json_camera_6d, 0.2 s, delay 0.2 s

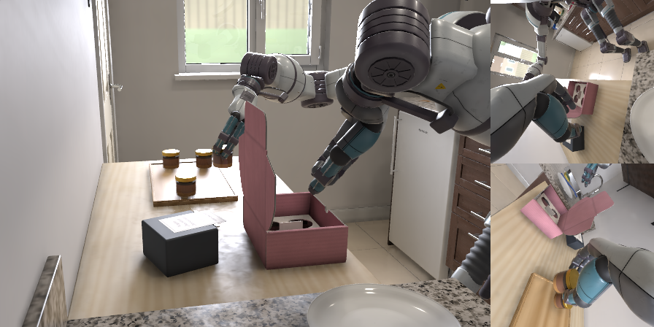R -54 -39 1321, -48 86 18, -4 18 -98, 47, tips 22 24 153, 30 92 155, 6 92 154. L 119 20 767, -49 77 42, -38 24 -89, 36, tips 22 -30 153, 30 -86 154, 6 -87 154. Base. Camera 445, 0 -97 -26
{"right": {"position": [-0.054, -0.039, 1.321], "rotation": [0.876, 0.478, 0.055, -0.039, 0.183, -0.982], "gripper": 0.047, "thumb": [0.022, 0.024, 0.153], "index": [0.030, 0.092, 0.155], "middle": [0.006, 0.092, 0.154]}, "left": {"position": [0.119, 0.020, 0.767], "rotation": [0.784, 0.595, -0.176, -0.383, 0.241, -0.892], "gripper": 0.036, "thumb": [0.022, -0.030, 0.153], "index": [0.030, -0.086, 0.154], "middle": [0.006, -0.087, 0.154]}, "base": [0.000, 0.000, 0.000]}

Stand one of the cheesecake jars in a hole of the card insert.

{"right": {"position": [0.022, -0.028, 1.257], "rotation": [0.869, 0.496, -0.003, -0.107, 0.182, -0.977], "gripper": 0.032, "thumb": [0.022, 0.038, 0.151], "index": [0.029, 0.082, 0.154], "middle": [0.006, 0.087, 0.153]}, "left": {"position": [0.120, 0.020, 0.767], "rotation": [0.784, 0.595, -0.175, -0.382, 0.241, -0.892], "gripper": 0.036, "thumb": [0.022, -0.030, 0.153], "index": [0.030, -0.087, 0.155], "middle": [0.006, -0.087, 0.154]}, "base": [0.000, 0.000, 0.000]}
